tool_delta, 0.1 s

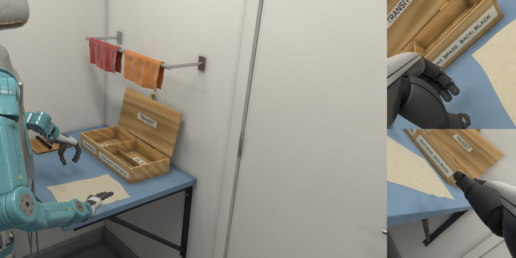R -270 856 1253, 13 91 39, 28 -42 87, 30, tips 56 104 75, 26 143 97, 4 154 102. L -454 796 1578, 3 100 3, -73 4 -68, 31, tips 15 -23 124, 21 -70 125, 4 -70 125. Base. Camera 1675, 3 36 93, 100 -9 0

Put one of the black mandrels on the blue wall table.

R500500500500500500499t500500500i500500500m500499501 L453495499500500500499t500500500i500500501m500500500 B500500500
